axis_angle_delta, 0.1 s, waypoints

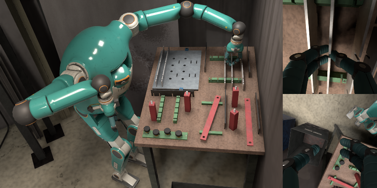R 310 -322 258, 0 0 -100, -68 73 0, 39, tips 0 -29 146, 12 27 147, -12 27 147. L 570 464 58, -9 -3 -100, 94 33 -9, 0, tips 0 8 145, 12 -8 146, -12 -8 146. Base. Camera 977 -945 1267, -44 57 -69, 86 50 -14

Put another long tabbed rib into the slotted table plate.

right position: -0.1 0.0 0.0; gripper: 3.9; thumb: 0.0 0.0 0.0; index: 0.0 0.0 0.0; middle: 0.0 0.0 0.0
left position: 0.0 0.0 0.9; rotation: -0.49 0.87 0.08 0.4; thumb: 0.0 -3.0 -2.1; index: 0.0 2.5 -1.4; middle: 0.0 2.4 -1.4
base: 0.0 0.0 0.0
